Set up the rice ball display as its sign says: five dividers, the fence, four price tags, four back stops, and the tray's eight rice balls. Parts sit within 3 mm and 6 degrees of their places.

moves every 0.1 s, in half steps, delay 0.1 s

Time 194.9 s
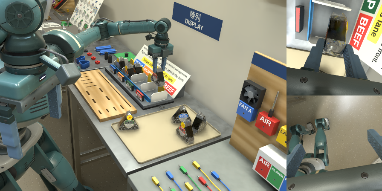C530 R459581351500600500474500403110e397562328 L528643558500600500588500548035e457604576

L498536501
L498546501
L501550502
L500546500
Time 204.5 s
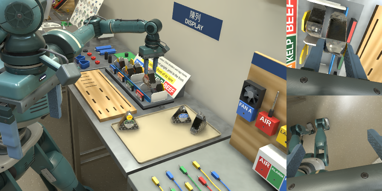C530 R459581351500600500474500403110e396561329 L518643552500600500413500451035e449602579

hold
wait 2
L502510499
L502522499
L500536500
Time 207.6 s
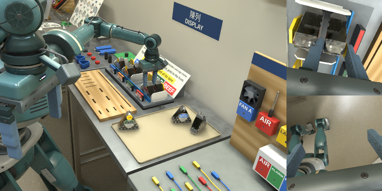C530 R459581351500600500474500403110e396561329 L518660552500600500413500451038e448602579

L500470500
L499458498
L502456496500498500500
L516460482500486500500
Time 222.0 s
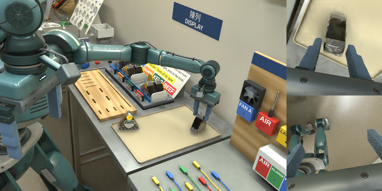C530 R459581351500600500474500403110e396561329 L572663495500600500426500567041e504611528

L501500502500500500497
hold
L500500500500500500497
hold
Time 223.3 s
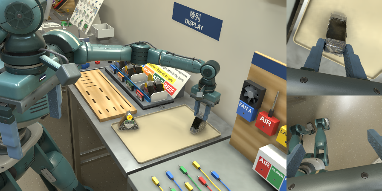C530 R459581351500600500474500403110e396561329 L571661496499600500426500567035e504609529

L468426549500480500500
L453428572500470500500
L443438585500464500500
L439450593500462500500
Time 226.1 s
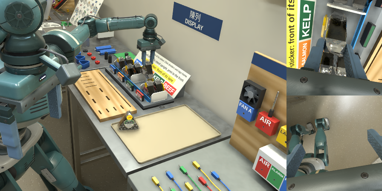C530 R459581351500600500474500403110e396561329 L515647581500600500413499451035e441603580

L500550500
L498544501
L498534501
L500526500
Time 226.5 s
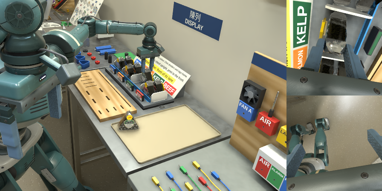C530 R459581351500600500474500403110e396561329 L515657581499600500413499451035e440602580

L500516500
L500510500
L500506500
hold
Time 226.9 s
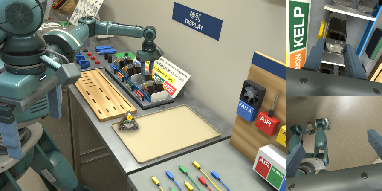C530 R459581351500600500474500403110e396561329 L515659581500600499413500451035e441602580

hold
hold
L500500500
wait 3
L500500500500500500503
hold
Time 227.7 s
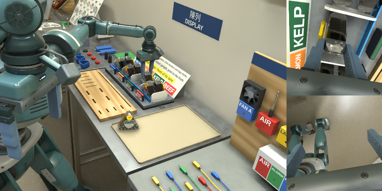C530 R459581351500600500474500403110e396561329 L515659581500600499413500451038e441602580

hold
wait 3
L500496500
L500482500
L499466496500498500500
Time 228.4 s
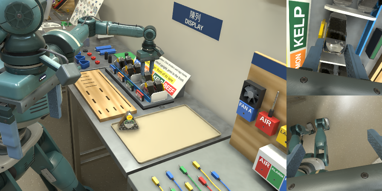C530 R459581351500600500474500403110e396561329 L515658581500600499413499451038e440602580

L498458488500494500500
L495458468500488500500
L487466433500476500500
L480476403500464500512
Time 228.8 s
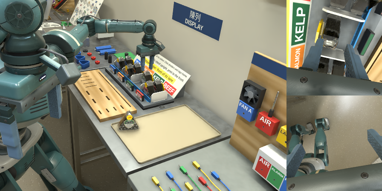C530 R459581351500600500474500403110e396561329 L514650574500600500418500443038e440602581

L477488385500456500500
L475496376500454500500
L475502374498452501500
L474506372498452501500
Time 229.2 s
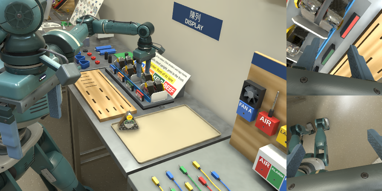C530 R459581351500600500474500403110e396561329 L509648549500600501441501419050e441602580

L474510372498452501500
L474512372497452500500
L475514374497452500500
L476516375498452501500
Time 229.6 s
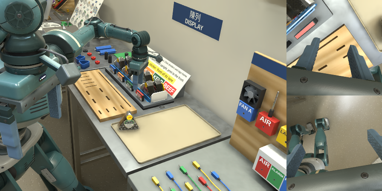C530 R459581351500600500474499403110e396561329 L503650522500600501472501404050e453603578

L476518375498454501500e598514462
L477518385500456500500e597512455
L480518403500462500500e586510454
L485518424497470500500
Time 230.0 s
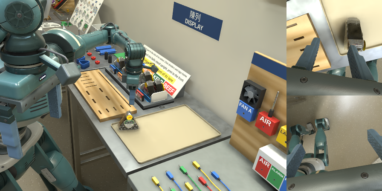C530 R459581351500600500474500404110e396561329 L498654499500600502503502400050e473606568

L490514449497480500500
L492512471498488501500
hold
L500502497
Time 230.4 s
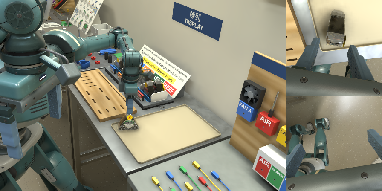C530 R459581351500600500474500403110e396561329 L497656491500600501514501401050e480608564

hold
hold
L500512500500496500497
L500524500500492500500
L500530500500494500497
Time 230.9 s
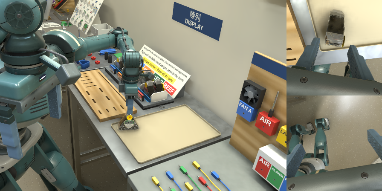C530 R459581351500600500474500403110e396561329 L497658491500600501515501401047e479608564

L503530500
L501522502
L500516500
hold
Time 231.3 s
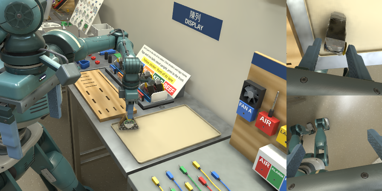C530 R459581351500600500474500403110e396561329 L497663491500600501517501401044e479610564

hold
hold
L500500500500500500497
hold
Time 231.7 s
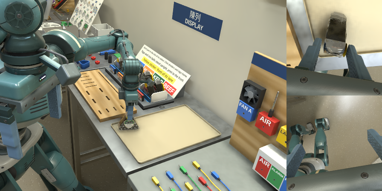C530 R459581351500600500474500403110e396561329 L497664491500600501517501401041e479610564

L500500500500500500497
hold
L500500500500500500497
hold
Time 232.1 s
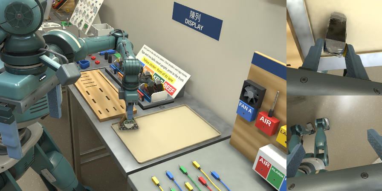C530 R459581351500600500474500403110e396561329 L497664491500600501517501401035e479610564

L500500500500500500497
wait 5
L500478503
L500454510500504500500
L503432536500514500500
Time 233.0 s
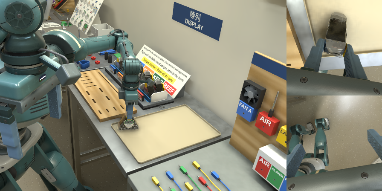C530 R459581351500600500474500403110e396561329 L497659492500600501516501401035e478609564

L506422565500526500500
L509424591500538500500
L510436608500546500500
L512448619500550500500
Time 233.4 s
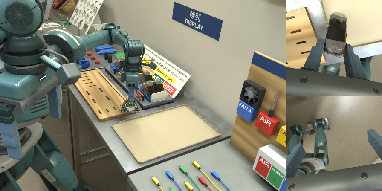C530 R459581351500600500474500403110e396561329 L498646507500600500495500400035e463604574

L512456624502554499500
L512464626502554499500
L512472626500554500500
L512480629501556502500e438504512
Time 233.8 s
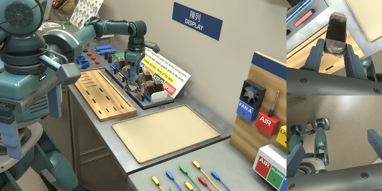C530 R459581351500600500474500403110e396561329 L501637533500600500458500409035e444602580

L513488631503556500500e449506507
L515498630502556499500e460506504
L514508622502552499500
L510522605503544500500
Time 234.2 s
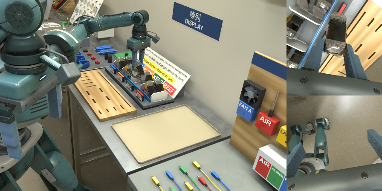C530 R459581351500600500474500403110e396561329 L503635560500600499426499433035e434603581

L509534581503536500500
L507536551502522499500
L504532525502510499500
L503520507503504500500
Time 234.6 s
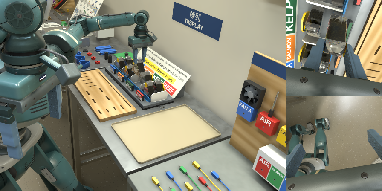C530 R459581351500600500474500403110e396561329 L505641574500600499413499450035e432603581

L501508502
hold
hold
L500508500
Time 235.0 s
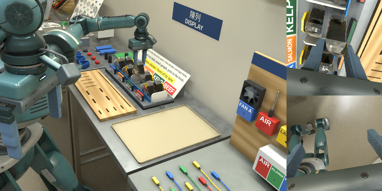C530 R459581351500600500474500403110e396561329 L505643575500600500413500451035e432602581

L502520499
L500538500
L500550500
L500550500
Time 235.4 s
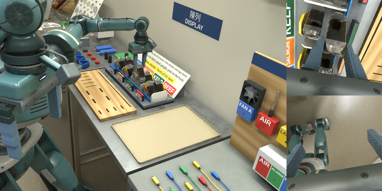C530 R459581351500600500474500403110e396561329 L505651575500600500413500451035e431602581

L500544500e496504501
L500534500e496508501
L501524502
L501516502
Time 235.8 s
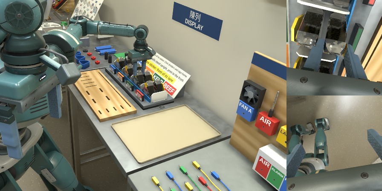C530 R459581351500600500474500403110e396561329 L505659575500600500413500451035e431603581

L500512500
hold
hold
hold
L500500500
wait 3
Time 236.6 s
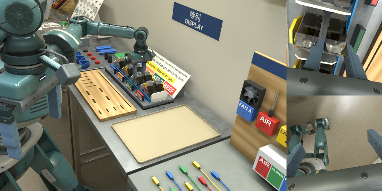C530 R459581351500600500474500403110e396561329 L505660575500600500413500451035e431603581

L500500500500500500503
hold
hold
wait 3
L500496500
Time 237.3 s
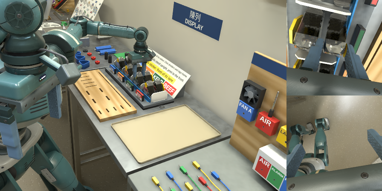C530 R459581351500600500474500403110e396561329 L505660575500600500413500451038e431603581

L500484500
L499470498
L499456498
L492444493
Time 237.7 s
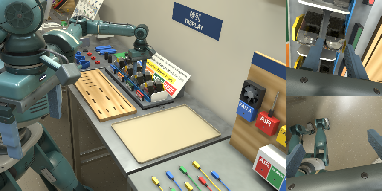C530 R459581351500600500474500403110e396561329 L505652575500600500413500451038e431603581

L477428478
L459422459500500500540
L442428444500500500540
L433446436498500501537e452478495
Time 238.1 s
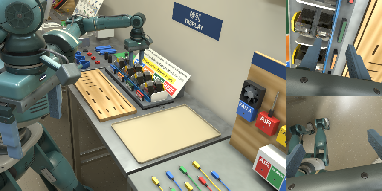C530 R459581351500600500474500403110e396561329 L497638567500600500413500451052e426602581

L434466438e450462492
L446482446e451458491
L461494462e465474492
L478502476e478484495
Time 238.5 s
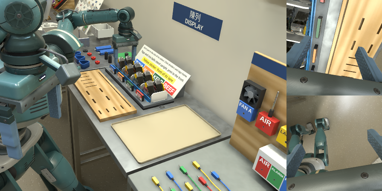C530 R459581351500600500474500403110e396561329 L485633556500600500413500451080e416595579

L491504489
L497502497
hold
hold
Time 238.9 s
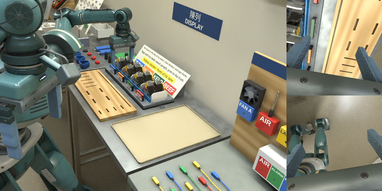C530 R459581351500600500474500403110e396561329 L484634555500600500413500451080e415594579

hold
hold
hold
hold
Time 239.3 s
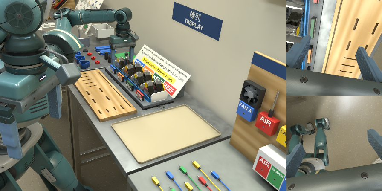C530 R459581351500600500474500403110e396561329 L484634555500600500413500451080e415594579

hold
hold
hold
hold
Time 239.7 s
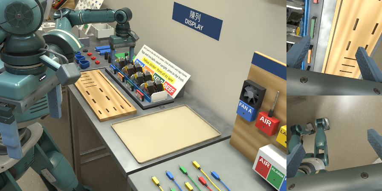C530 R459581351500600500474500403110e396561329 L484634555500600500413500451080e415594579

done
